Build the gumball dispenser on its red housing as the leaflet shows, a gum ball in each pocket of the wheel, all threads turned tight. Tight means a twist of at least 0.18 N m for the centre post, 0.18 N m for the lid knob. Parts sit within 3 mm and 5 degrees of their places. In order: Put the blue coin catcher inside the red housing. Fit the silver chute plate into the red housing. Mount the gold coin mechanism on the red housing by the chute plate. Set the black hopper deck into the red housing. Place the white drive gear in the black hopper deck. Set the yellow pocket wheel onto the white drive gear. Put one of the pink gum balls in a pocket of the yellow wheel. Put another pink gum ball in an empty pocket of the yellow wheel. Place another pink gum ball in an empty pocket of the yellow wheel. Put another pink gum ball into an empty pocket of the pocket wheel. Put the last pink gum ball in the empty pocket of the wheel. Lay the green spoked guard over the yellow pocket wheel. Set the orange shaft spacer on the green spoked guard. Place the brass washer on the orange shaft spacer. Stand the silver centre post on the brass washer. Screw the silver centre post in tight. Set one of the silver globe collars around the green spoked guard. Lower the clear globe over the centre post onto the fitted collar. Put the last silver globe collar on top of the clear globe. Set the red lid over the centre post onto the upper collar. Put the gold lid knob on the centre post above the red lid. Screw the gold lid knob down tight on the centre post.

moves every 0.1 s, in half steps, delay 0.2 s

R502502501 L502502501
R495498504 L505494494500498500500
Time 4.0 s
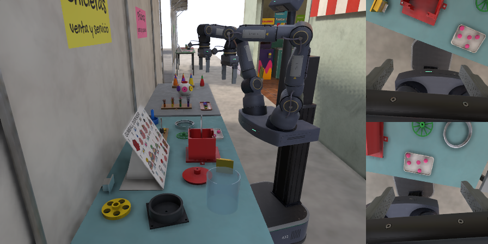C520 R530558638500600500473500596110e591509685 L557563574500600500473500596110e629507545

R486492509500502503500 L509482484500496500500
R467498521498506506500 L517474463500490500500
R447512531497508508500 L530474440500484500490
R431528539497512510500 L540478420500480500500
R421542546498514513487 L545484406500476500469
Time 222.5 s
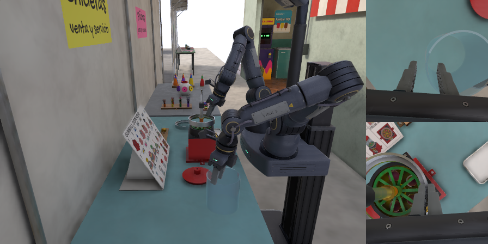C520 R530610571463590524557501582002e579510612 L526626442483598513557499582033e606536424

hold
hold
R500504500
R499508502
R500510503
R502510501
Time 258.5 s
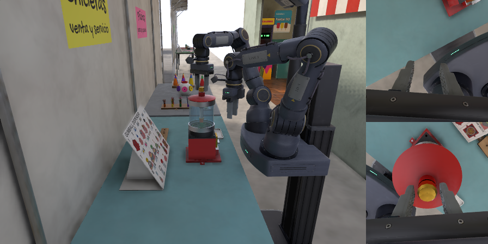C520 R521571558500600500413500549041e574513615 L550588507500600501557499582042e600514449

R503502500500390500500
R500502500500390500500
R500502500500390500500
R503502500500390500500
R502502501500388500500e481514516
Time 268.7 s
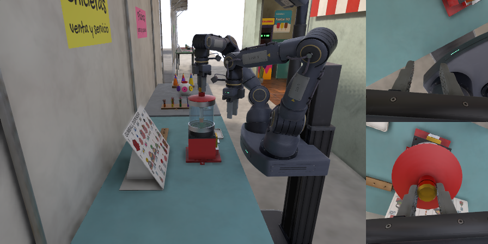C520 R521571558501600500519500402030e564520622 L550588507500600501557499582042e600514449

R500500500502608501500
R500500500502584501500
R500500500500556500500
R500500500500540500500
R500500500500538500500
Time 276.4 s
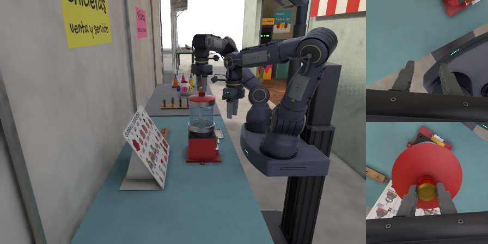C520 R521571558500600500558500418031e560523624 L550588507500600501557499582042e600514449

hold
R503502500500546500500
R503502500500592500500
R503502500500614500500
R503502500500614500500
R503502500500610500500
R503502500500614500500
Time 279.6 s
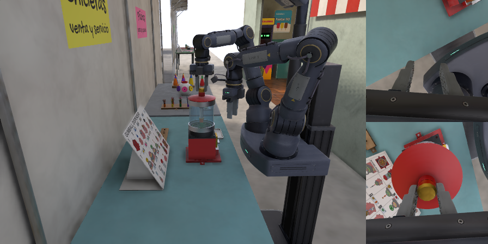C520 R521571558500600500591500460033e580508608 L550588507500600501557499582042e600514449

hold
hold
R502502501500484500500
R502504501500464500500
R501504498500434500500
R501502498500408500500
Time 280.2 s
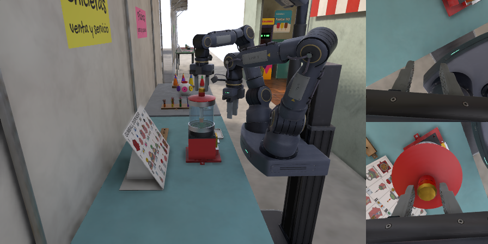C520 R521571558500600500593500464041e580508609 L550588507500600501557499582042e600514449

R502502501500394500500
R502502501500392500500
R502502501500394500500
R500502500500392500500
R500502500500390500500
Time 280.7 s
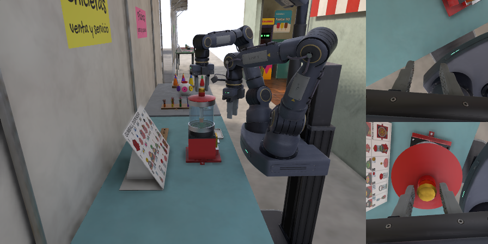C520 R521572558500600500588500547041e579509610 L550588507500600501557499582042e600514449

R500502500500390500500
R503502500500394500500e489508512
R502502501500392500500
R502502501500392500500
R503500500500390500500
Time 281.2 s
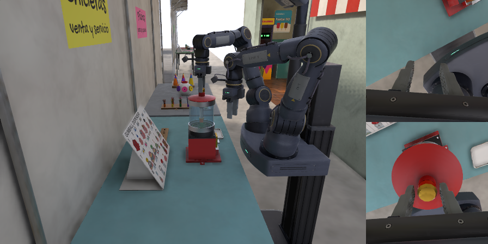C520 R521572558500600500510500599041e577511613 L550588507500600501557499582042e600514449

R502502501500394500500
R500502500500394500500
R500502500500394500500
R501502498500394500500
R502502501500392500500
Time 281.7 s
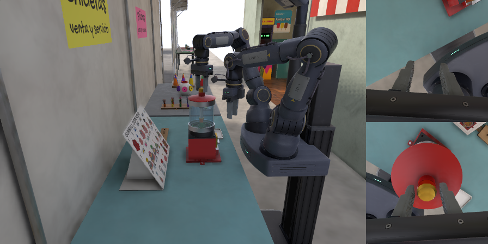C520 R521572558500600500423500563041e574512615 L550588507500600501557499582042e600514449

R502502501500394500500
R502502501500390500500e485510514
R503502500500392500500
R500502500500392500500
R501500498499392502500
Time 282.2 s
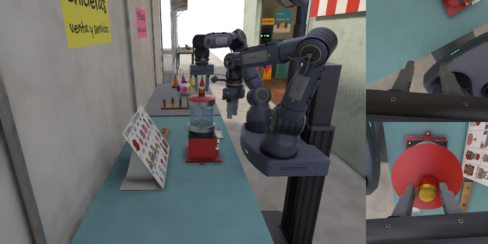C520 R521572558500600500404500471041e571514617 L550588507500600501557499582042e600514449

R502502501500394500500
R502502501500394500500e478516516
R500502500500392500500
R502502501498400499500
R503502500500438500500
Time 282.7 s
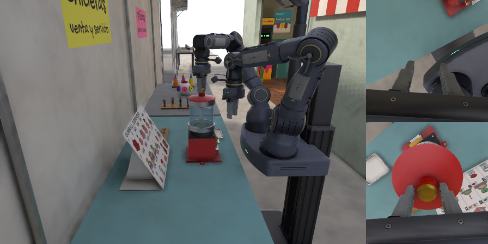C520 R521571558500600500471500404041e566518621 L550588507500600501557499582042e600514449

R501502498500476500500
hold
R502500501500500500460
hold
hold
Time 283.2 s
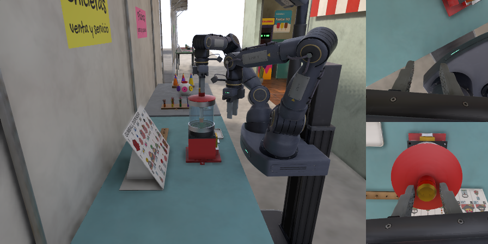C520 R521572558501600500509500400041e565519622 L550588507500600501557499582042e600514449

hold
hold
hold
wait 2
R500502500500544500500
R500502500500588500500
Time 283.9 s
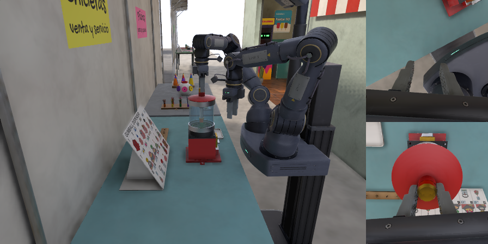C520 R521571558500600500509500400030e565519622 L550588507500600501557499582042e600514449

R500502500500608500500
R500502500500610500500
R500502500502608501500
R500502500502608501500
R502502501500606500500
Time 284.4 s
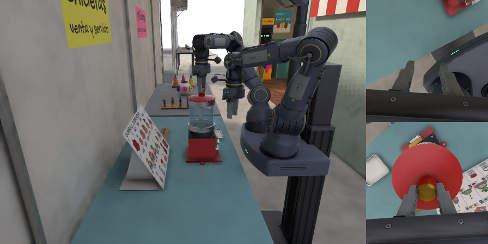C520 R521571558501600500435500424030e570515618 L550588507500600501557499582042e600514449

R502502501500606500500
R502502501500608500500e509496492
R502502501500608500500
R502502501500606500500
R502502501501604498500
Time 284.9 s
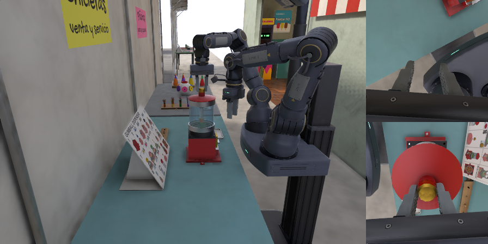C520 R521572558500600500401500512030e574513616 L550588507500600501557499582042e600514449

R502502501501582498500
R502502501500560500500
R502502501500548500500
R502502501500546500500
R502502501500546500500
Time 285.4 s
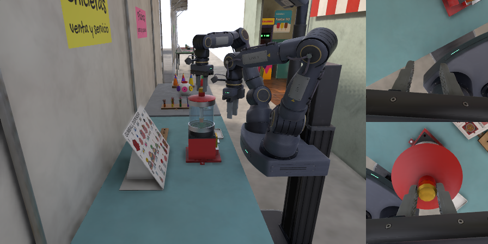C520 R521572558500600500436500577030e575512614 L550588507500600501557499582042e600514449

R502502501500546500500
R502502501500546500500
R502502501500546500500
R502500501500546500500
R502500501500546500500
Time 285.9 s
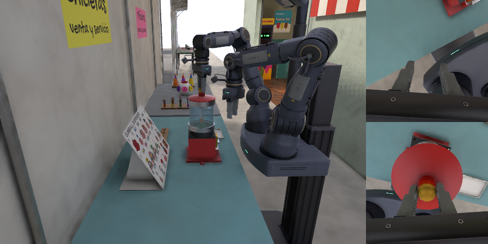C520 R521572558500600500473500596030e577511613 L550588507500600501557499582042e600514449

R502500501500546500500
R502500501500544500500
R502502501500496500500
hold
hold
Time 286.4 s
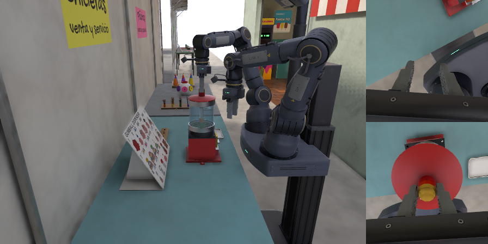C520 R521572558500600500511500599030e577510612 L550588507500600501557499582042e600514449

hold
hold
R502502501500510500500
R502502501500522500500
R502502501500530500500
R502502501500528500500
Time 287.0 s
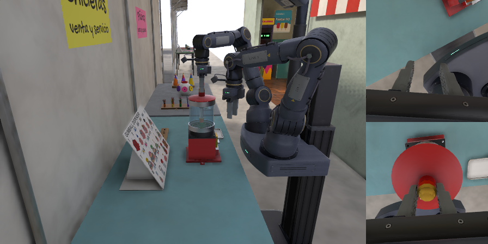C520 R521572558500600500507500600030e577510612 L550588507500600501557499582042e600514449

R502502501500518500500
hold
R502502501500504500500
hold
R502502501500502500511
hold
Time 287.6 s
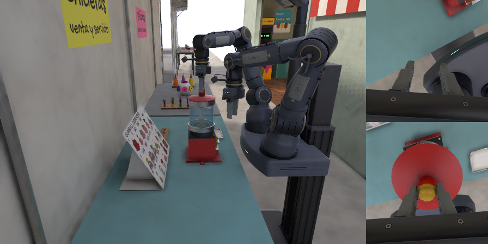C520 R521572558500600500520500598030e578510612 L550588507500600501557499582042e600514449

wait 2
R502502501500502500500
hold
R501498498
R501484498
R500468500
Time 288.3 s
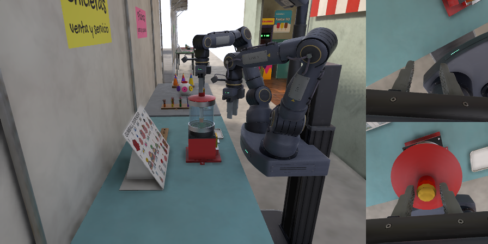C520 R521572558500600500521500598041e578510612 L550588507500600501557499582042e600514449

R494456508
R486452519500500500507
R467460541
R449470562500500500527
R436486577
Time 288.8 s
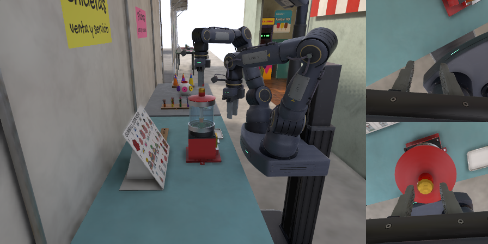C520 R519562561500600500521500598041e577510612 L550588507500600501557499582042e600514449

R430498585502500501523
R430510585
R431520583
R440532570
R454540555
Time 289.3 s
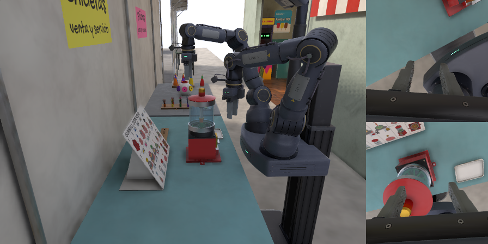C520 R501560581500600500521500598070e570514614 L550588507500600501557499582042e600514449

R473538533
R489532514
R499520504
hold
hold
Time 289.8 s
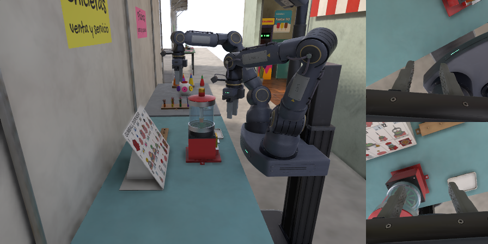C520 R492568592500600500521500598070e566516615 L550588507500600501557499582042e600514449

hold
hold
hold
hold
hold
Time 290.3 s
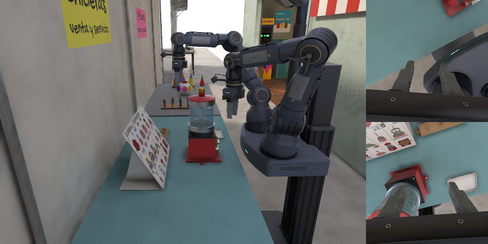C520 R492569592500600500521500598070e567516615 L550588507500600501557499582042e600514449

hold
hold
hold
hold
hold
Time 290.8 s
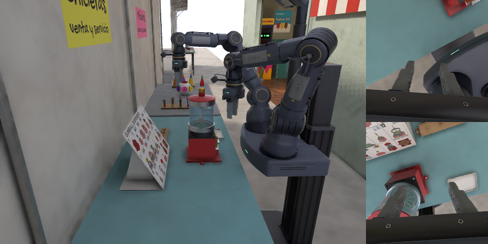C520 R492569592500600500521500598070e567516615 L550588507500600501557499582042e600514449

done
